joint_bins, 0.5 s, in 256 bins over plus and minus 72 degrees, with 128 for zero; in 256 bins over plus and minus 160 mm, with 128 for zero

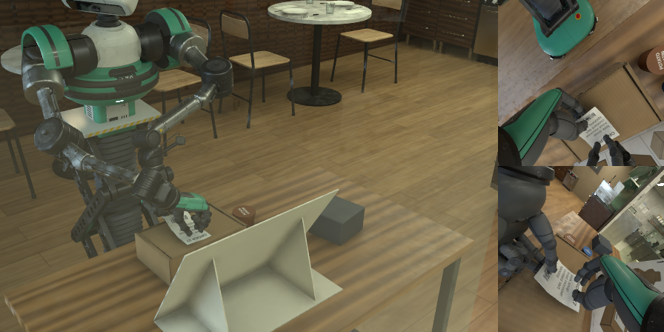R joints 62 18 -42 47 87 -80 -79, 593 -98 107, 0 14 -99, 0 99 14, 14, tips 15 33 124, 24 61 126, 6 62 125, -10 40 66, -21 39 60. L joints 84 -1 -101 75 64 -75 -96, 516 -99 105, 82 3 -58, 58 2 82, 0, tips 15 -40 124, 23 -52 125, 7 -50 124, -10 -43 56, -22 -42 51. Torso joints 281. Base. Camera 1618 -772 888, -69 57 -44, 64 77 0

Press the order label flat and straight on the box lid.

128 127 128 127 128 129 127 36 128 128 128 128 128 128 128 128 128 128 128 128 128 128 128 128 128 128 128 128 128 128 0 128 128 128 128 128 128 128 128 128 128 128 128 128 128 128 128 128 128 128
